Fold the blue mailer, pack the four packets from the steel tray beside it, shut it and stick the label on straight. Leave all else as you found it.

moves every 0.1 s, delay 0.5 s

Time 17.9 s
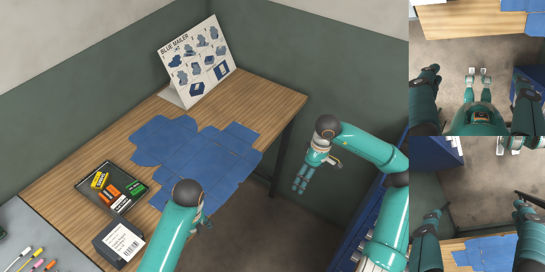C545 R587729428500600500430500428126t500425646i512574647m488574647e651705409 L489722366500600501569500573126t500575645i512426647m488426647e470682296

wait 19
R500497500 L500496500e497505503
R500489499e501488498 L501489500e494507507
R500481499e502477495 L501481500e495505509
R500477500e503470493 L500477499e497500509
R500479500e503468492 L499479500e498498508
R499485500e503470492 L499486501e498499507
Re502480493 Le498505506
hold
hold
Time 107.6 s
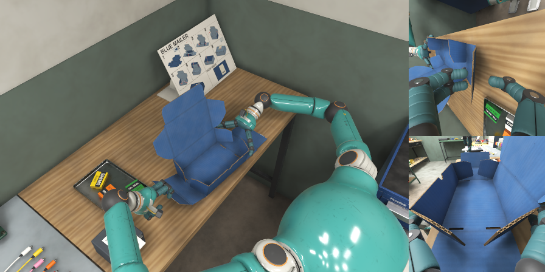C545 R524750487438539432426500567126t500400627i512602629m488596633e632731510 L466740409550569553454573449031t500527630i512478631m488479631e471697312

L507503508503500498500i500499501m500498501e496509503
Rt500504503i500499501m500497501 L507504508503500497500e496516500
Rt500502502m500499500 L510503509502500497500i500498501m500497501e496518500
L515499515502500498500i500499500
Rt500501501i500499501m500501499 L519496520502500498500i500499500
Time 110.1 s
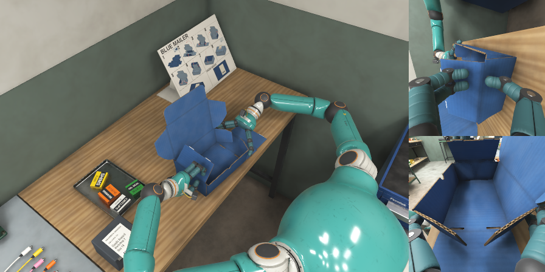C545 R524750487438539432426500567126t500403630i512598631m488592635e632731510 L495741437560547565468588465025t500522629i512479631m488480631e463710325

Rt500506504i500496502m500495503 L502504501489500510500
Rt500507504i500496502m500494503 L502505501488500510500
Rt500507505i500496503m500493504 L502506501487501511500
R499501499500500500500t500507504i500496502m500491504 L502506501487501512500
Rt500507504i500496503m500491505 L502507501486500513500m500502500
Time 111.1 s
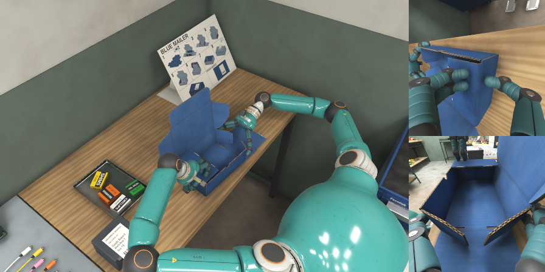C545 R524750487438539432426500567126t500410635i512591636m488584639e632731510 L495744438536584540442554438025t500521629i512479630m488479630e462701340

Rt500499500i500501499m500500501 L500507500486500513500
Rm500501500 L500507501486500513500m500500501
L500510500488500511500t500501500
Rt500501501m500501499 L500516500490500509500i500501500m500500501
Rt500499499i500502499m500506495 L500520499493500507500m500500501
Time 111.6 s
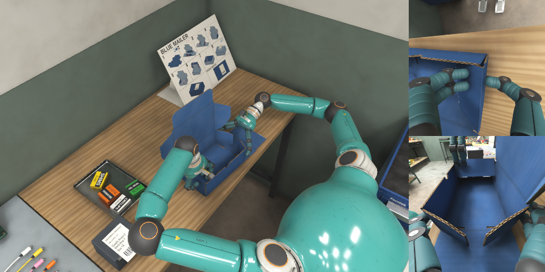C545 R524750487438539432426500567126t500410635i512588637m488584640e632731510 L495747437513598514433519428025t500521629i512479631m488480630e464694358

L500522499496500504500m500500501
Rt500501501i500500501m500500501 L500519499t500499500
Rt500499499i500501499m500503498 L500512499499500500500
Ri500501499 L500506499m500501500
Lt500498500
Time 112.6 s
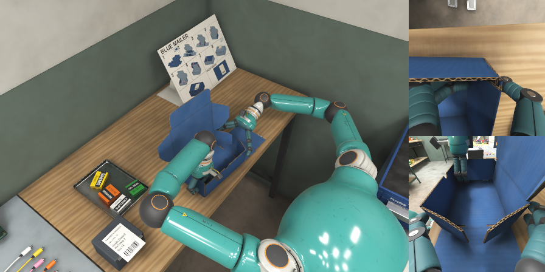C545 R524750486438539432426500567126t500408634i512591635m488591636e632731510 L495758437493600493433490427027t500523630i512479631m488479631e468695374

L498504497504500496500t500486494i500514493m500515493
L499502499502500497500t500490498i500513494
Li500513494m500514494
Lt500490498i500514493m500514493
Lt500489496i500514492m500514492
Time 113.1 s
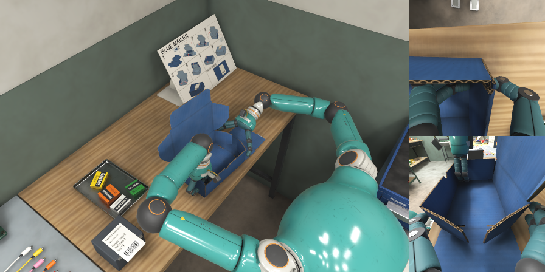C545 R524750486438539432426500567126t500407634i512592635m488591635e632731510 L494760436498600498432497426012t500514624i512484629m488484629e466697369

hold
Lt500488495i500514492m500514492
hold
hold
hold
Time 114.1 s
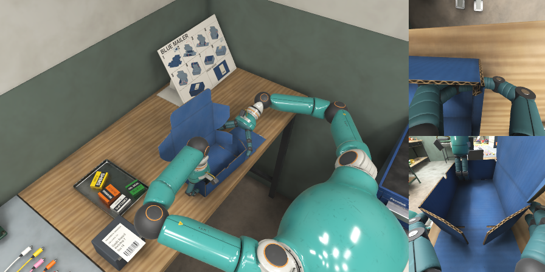C545 R524750486438539432426500567126t500407634i512592635m488591635e632731510 L493760436500600500432500426006t500511626i512488630m488489630e465697367

R519489518501501498500 Lt500488495i500515490m500515491
R524485516504505493500
R523484507508510489500e528462496
R522484500511513485500
R521484497512514483500
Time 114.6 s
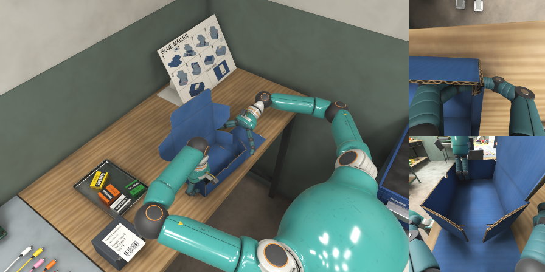C545 R526749489438539432426500567126t500399626i512603629m488602629e634730510 L493760436500600500432500426004t500511626i512489630m488489630e465697367

R521484496512515482500
R521484496512515483500
R520484496512515483500
R518485497511514484500
R511491498507509489500
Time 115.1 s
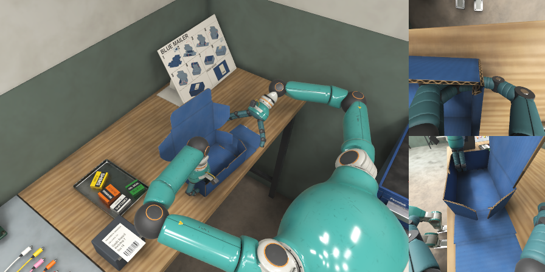C545 R537742493438558448438503578126t500398626i512603629m488602629e645716508 L493760436500600500432500426004t500511627i512489630m488489630e465697367

R504497500
hold
R500500500
hold
hold
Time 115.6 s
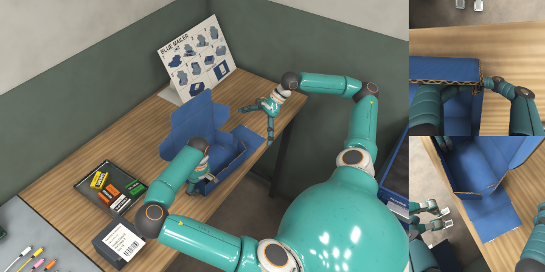C545 R548734492449584479461500592126t500398626i512603629m488602629e650702505 L493760436500600500432500426004t500511627i512489630m488489630e465697367

Rt500501501i500498501m500499501 Lt500488496i500515489m500515490
Rt500507507i500492506m500492506
Rt500517514i500482513m500482513
Rt500523517i500476515m500476515
Rt500521514i500478513m500479513
Ri500486507m500486507
Rt500506503
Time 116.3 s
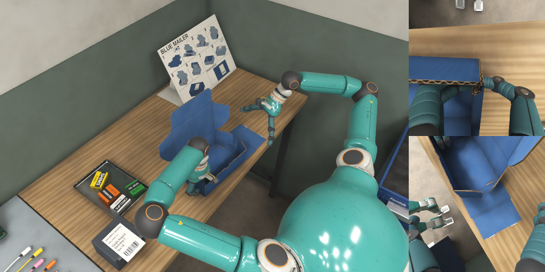C545 R548734492451585480462500592126t500398626i512601630m488602629e649702505 L494760436500600500432500426004t500511627i512489630m488489630e465697367

hold
hold
R495498494505488503500t500509500i500491500m500492500
R490496489510476505500t500512500i500487500m500488500
R488495487512470506500t500511500i500488500m500488500
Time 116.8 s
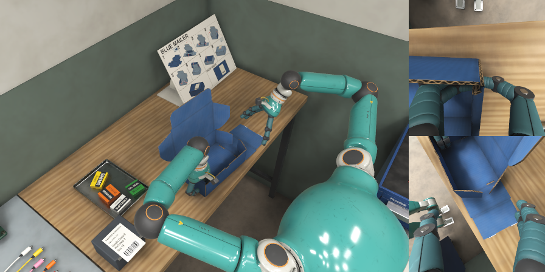C545 R548734492451585480462500592126t500423645i512576646m488577646e649702505 L494760436500600500432500426004t500511627i512489630m488489630e465697367

R489494487512470506500t500509500i500489500m500489500
R489494486512471506500t500507500i500488500m500489500
R489495486512471506500t500506500i500488500m500489500
R488495487512471506500t500506500i500496500m500496500e478504505
R487495487512472506500t500506500i500496500m500496500e475502504
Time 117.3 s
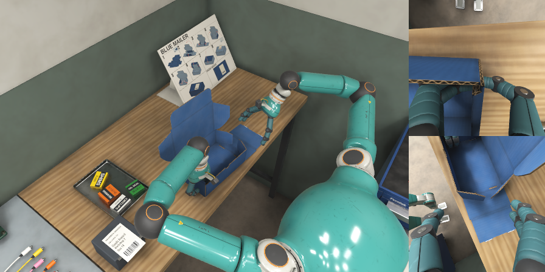C545 R546733488452584476442489581113t500434646i512564647m488564647e645704507 L494760436500600500432500426004t500511627i512489630m488489630e465697367

R485496487511473505500t500507500m500497500e471504504
R484497488511474504500t500504500i500492500m500493500e470503503
R482497489510475504500t500500499i500499500m500498500
R480499489510477504500t500500499i500498500m500499500 Lt500489496i500516488
R476501490509479503500t500513500i500491500m500491500
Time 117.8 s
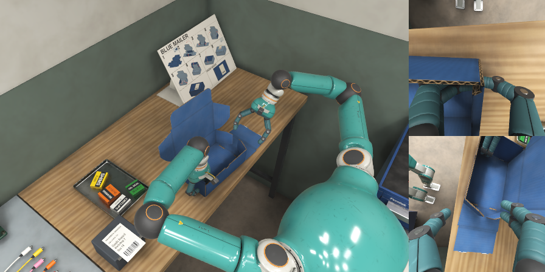C545 R540730481457585470412468534089t500445646i512551647m488551647e632706510 L494760436500600500432500426004t500511627i512489630m488489630e465697367

R473502491509481502500t500502500i500501500m500501500
R472503492508483502500i500503500
R471504492508484502500
R471504492508484502500t500498500
R470503492508484502500
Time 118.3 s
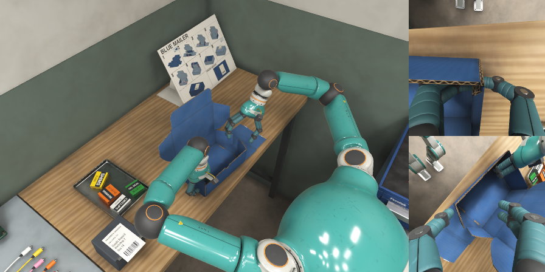C545 R532729475464588468410459489081t500448645i512547647m488547647e619708510 L494760436500600500432500426004t500511627i512489630m488489630e465697367

R471504492508484501500
R470505491507485502500
R468509487504488503500
R466513483502492503500
R464518478499496504500e473509485
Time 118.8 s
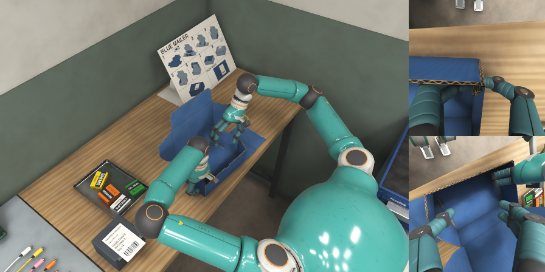C545 R517730471471591470421460454079t500451646i512547647m488547647e598708507 L494760436500600500432500426004t500511628i512489630m488490630e465697367

R465520477496499505500e478511487
R478514485
R492505495
hold
hold
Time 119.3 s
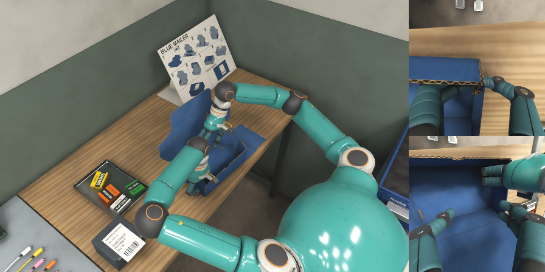C545 R498736463475593472437463432080t500451646i512548647m488548647e578710497 L494760436500600500432500426004t500511628i512489630m488490630e465697367

R501506501
R501512501
R502515502
R503514503
R503513504
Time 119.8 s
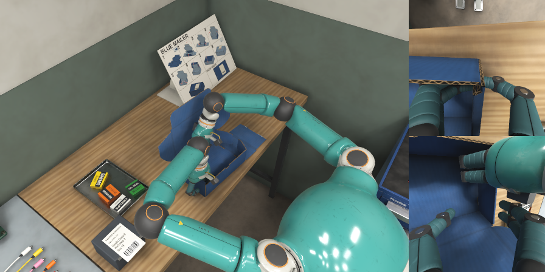C545 R490740458471591469438458433080t500451646i512548647m488548647e574712495 L494760436500600500432500426004t500511628i512490630m488490630e465697367

R503516504
R503520503i500495501
R503522503i500492501m500493501
R502521502502500497500i500488502m500489501
Ri500483502m500484502
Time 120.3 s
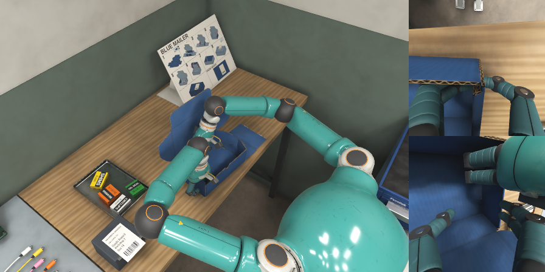C545 R491745459471590469439457434081t500451646i512550646m488549647e576715496 L494760436500600500432500426004t500511628i512490630m488490630e465697367

Ri500480503m500481502
Ri500477503m500479502
Ri500475502m500476501
Ri500473502m500475501 L500502500500501500500
Ri500472502m500474501
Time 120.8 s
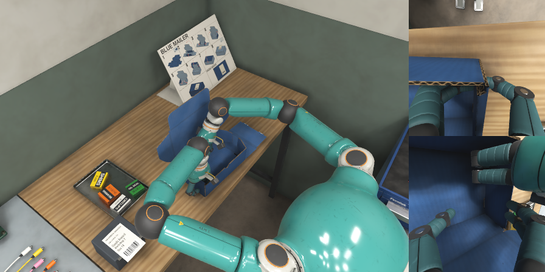C545 R492747460467588466441453435092t500451646i512560645m488560645e579719498 L494760436500600500432500426004t500511628i512490630m488490630e465697367

Ri500472501m500474500 Lt500489496i500514490m500514490
Ri500471501m500473500 Lt500495499i500508495m500507496
Ri500470501m500473500 Lt500501500i500501500m500500501
Ri500470500m500472499 Lt500502500i500498500m500498500
Ri500469500m500472499 Lt500503500i500497500m500497500
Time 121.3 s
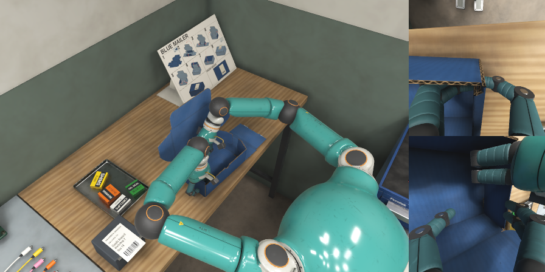C545 R492747460466587465441451436088t500451646i512557645m488556646e580720499 L494760436500600500432500427004t500511628i512490630m488490630e465697367

Ri500470499m500472498 Lt500503500i500497499m500497499
Ri500469499m500472498 L499500500
Lt500501500
Ri500469498m500472498 Lt500501500i500499500m500498500
Lt500501501i500499501
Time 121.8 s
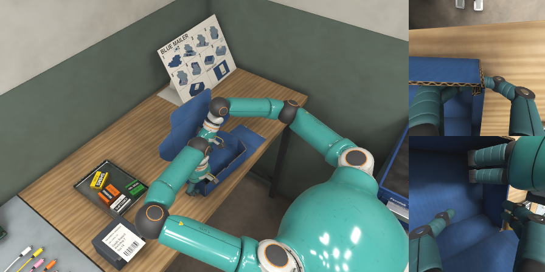C545 R492747459466587465441451436084t500451646i512552646m488552646e579719499 L494760436500600500432500427008t500513628i512488630m488488631e465697367

Lt500502501i500499501
Ri500469498 Li500499501
hold
Li500499500
Ri500469497
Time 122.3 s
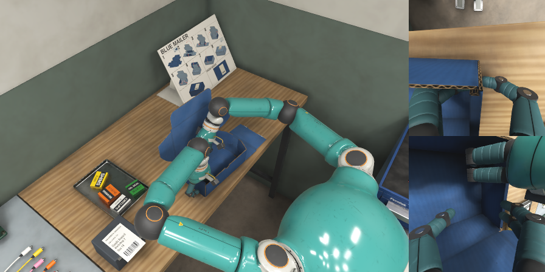C545 R491747459466587465441451436081t500451646i512550647m488549647e579719498 L494760435500600500432500427013t500515628i512485630m488485630e465697367

hold
Ri500468497 L499501503
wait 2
R503519504 Lt500501500i500499500m500499500
R502510503i500468496 L499500501t500510501i500491500m500490500
R501500501i500468496m500474497 L499499501t500517502i500483502m500482502
R499491499m500497500 L499498501t500519508i500476513m500475513e501495499
R499477497i500504501m500517502 L500498500t500524515i500479514m500479514
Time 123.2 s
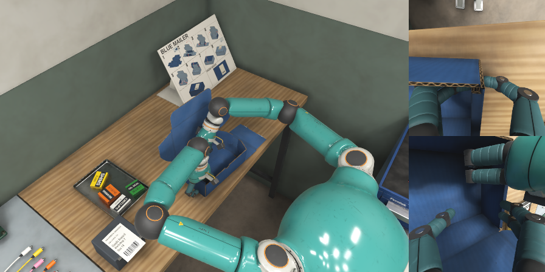C545 R491746459466587465441451436081t500451646i512549647m488548647e579719498 L494760436500600500432500427016t500517629i512484631m488484630e465697367

R514472506502500498500i500523503m500522502e507480503 L500497499m500487511
R531472515502500498500i500526503e521481512 Lt500511508i500492505m500493505
R543475517502500498500m500508500e531487517 L501502501i500490504m500491504
R548481514501501497500i500509500e537491518 L501502501i500491503m500490503
R548486516498505496500m500502500 L501501500i500491503m500490503
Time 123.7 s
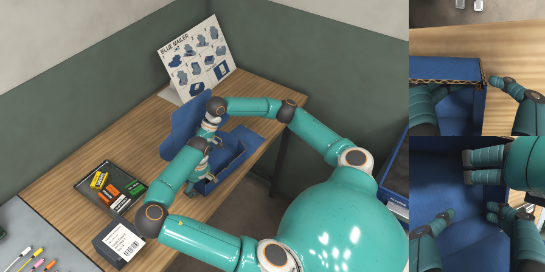C545 R491744459470590468439456434056t500451646i512520643m488528645e576715496 L493760436500600500432500427052t500534634i512465638m488464638e465696367

R547491520494509495500 Li500494501m500493501
R545498526487515493500 L501501500
R542503530482521492500 Li500499500
R540507533480524491500e554507509 L500500501i500501499m500499500
R538508532480525491500 L500499500i500503499
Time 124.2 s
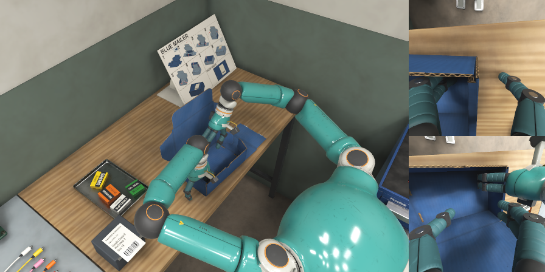C545 R508732465473592471437460433079t500451646i512546647m488547647e588709503 L493758436500600501432501427079t500549646i512453647m488454647e465695367

R531511531480526491500 L500499500i500504499m500502499
R521515528482526490500 L500499500m500504499
R511516526483527489500
R506517524484527489500 L499498501
R502519523485527489500 L496497506499500501500
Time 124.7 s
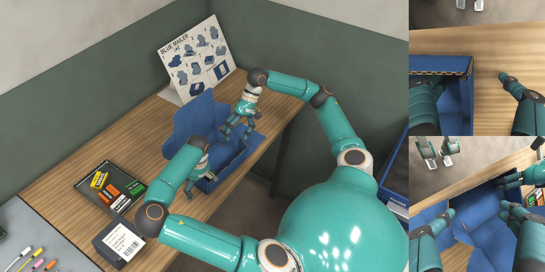C545 R532730478472586458416457467080t500451646i512548647m488548647e615711510 L493757436500600500432500427084t500549645i512448648m488448648e466695367

R499519522485528489500 L493496513498500502500
R498520522485528489500e512500498 L491496518497500503500
R499519521486526490500 L490496519496500504500
R499511513491516494500 L493498512
L497499504
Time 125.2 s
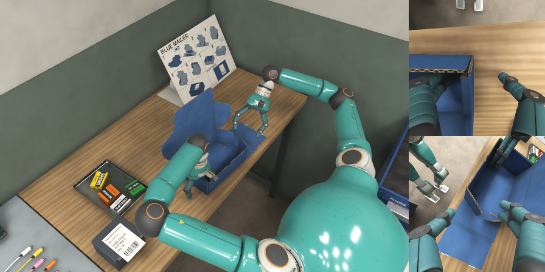C545 R542737493463576447407472525080t500451646i512548647m488548647e633714510 L493757436500600500432500427080t500549645i512451647m488451647e466695367

hold
hold
hold
hold
hold
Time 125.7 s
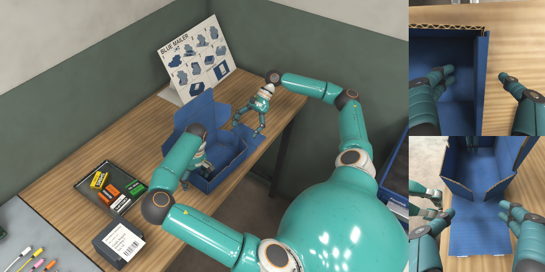C545 R541746504451570448427500568080t500451646i512548647m488548647e639715510 L489754444495600495432493427080t500549645i512451647m488451647e469694376

L501500499
hold
hold
hold
R498506499495500504500 L502506501500499500500
R497513498491499508500 L504511501
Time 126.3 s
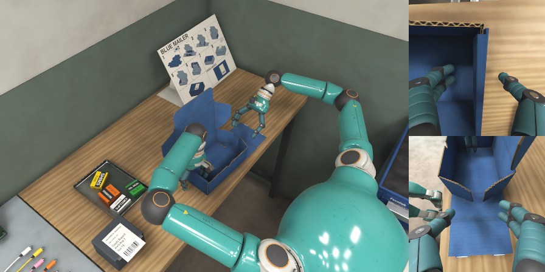C545 R541746504451570448427500568080t500451646i512548647m488548647e639715510 L489754444495600495432493427080t500549645i512451647m488451647e469694376

R496516498489499510500 L505513502500499500500
R495514497489499510500 L504511502500499500500
R489510490492499507500 L502511500
R482505483496499504500
R479502478498500502500 L500510499i500495501m500495501
R479502478498500502500 Li500494501m500494501
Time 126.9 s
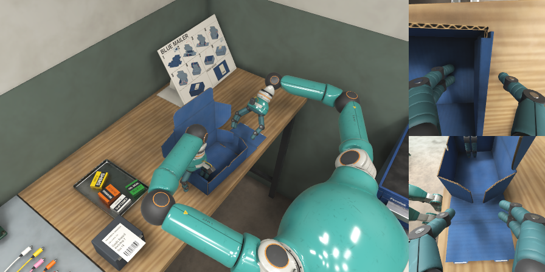C545 R540749503447562442426500567080t500451646i512548647m488548647e640720509 L490757444495600495433493426079t500549645i512452647m488452646e469696376

R480502478498500502500e490505501
R480502479497500502500e489504501 Li500493501m500493501
R479502477497500502500 Li500492501m500492501
R480502479498500502500 Li500491501
R487502486 Li500491501m500491501
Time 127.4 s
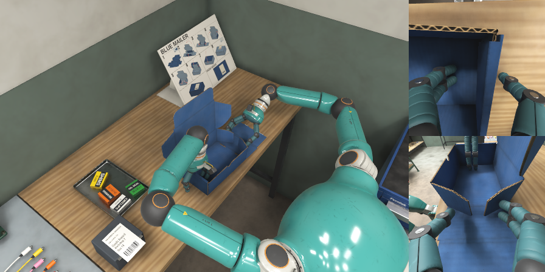C545 R533753496442550436425500566080t500451646i512548647m488548647e637726510 L491757444497600497433496426076t500549645i512456646m488456646e468696376

Li500490501m500491501
Ri500500499 Lm500491501
Lm500490501
Rt500499499 Li500490500
Li500489500m500490500
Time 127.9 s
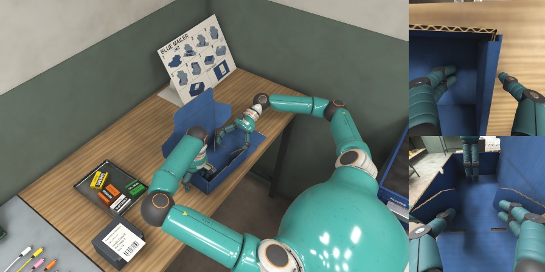C545 R523753484441546434425500566079t500452646i512548647m488548647e630730510 L491757444497600497433496426077t500549645i512455646m488455646e468696376

Rt500498500i500502500
R500501503 Lm500489500
Ri500503500 Li500490500
Rt500498500 Lm500488500
Ri500503500
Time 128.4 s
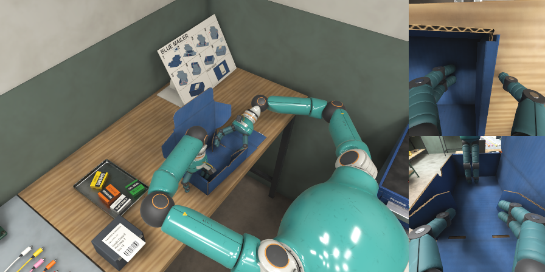C545 R522754483441545434425499566078t500452645i512546646m488548647e629730510 L490757444497600498433496425078t500549645i512454647m488454647e468696375

Li500490500
Rt500489500i500512500m500508500
Rt500482499i500519499m500513500 L502511501m500487500
Rt500481498i500520498 Li500489500
Rt500486498i500516498
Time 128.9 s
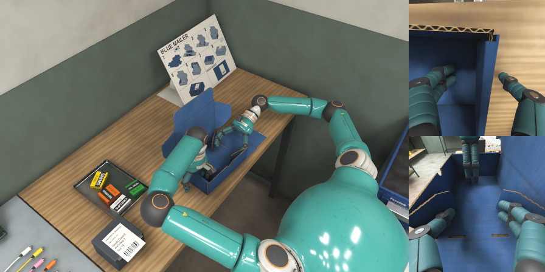C545 R522754483441545434425499566079t500451645i512547646m488548647e630730510 L490757444497600498433496425079t500549645i512453647m488454647e468696375

Rt500490498i500511498
R499500500t500490497
Rt500490497i500507498 Li500493499
Ri500506498
Rt500496500i500505499 Li500494500
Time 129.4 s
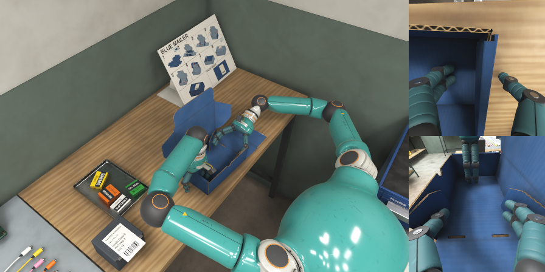C545 R522754483441545434425499567104t500439646i512561647m488558647e630730510 L490757444497600498433496425080t500549645i512451647m488452647e468696375

Rt500505501i500499500m500497500 Li500499500
Rt500511502i500494501m500494501 Li500506501
Rt500516501i500489501m500490501 Li500508501
Ri500491501 Li500509500m500490500
Rt500504500i500496500m500497500 Li500510500
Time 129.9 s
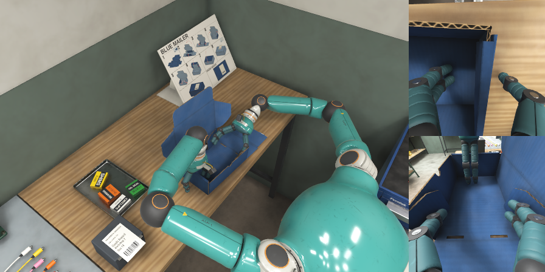C545 R522754484441545434425499566109t500436645i512564647m488560647e629730510 L491757444497600498433496426083t500549645i512445646m488451646e468696375

Rt500496500m500502500 Li500510500
R499501500t500493500i500502500m500505500 Li500508501m500489500
Rt500492499i500504499m500505499 Li500507501
Rt500494499m500505499
Rt500494499i500504499
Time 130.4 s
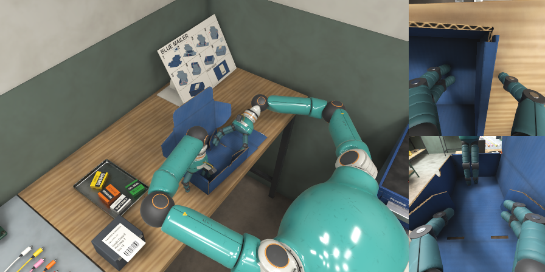C545 R522754483441545434425499566086t500450647i512555648m488552648e629730510 L491757444497600498433497425083t500549645i512446646m488452646e468696375

R499501501i500504499
Rt500496500m500503500
Ri500504500
Rt500497500
hold
